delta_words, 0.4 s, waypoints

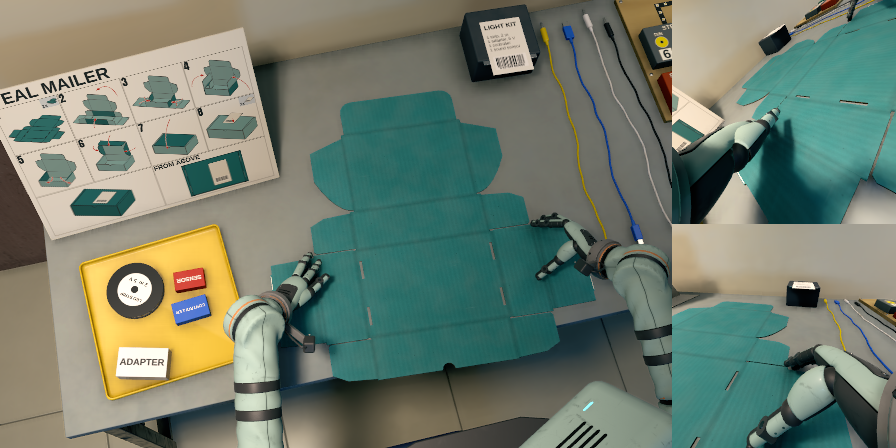R 351 1319 449, -65 76 -6, 6 13 99, 81, tips 13 -10 103, 18 89 104, 2 97 105. L -57 1347 352, 18 98 -10, -24 -6 -97, 24, tips 47 -87 62, 22 -119 84, 2 -130 84. Base. Camera 2143, 0 94 35, 100 0 0

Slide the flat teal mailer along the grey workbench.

R right 11 down 3 near 39 tipnear 2 ccw 9 close 7t500500500i500500500m495485502 L left 10 down 6 near 55 tipaway 2 cw 12 tipright 1 close 4t500500500i501500500m502508509 B500500500
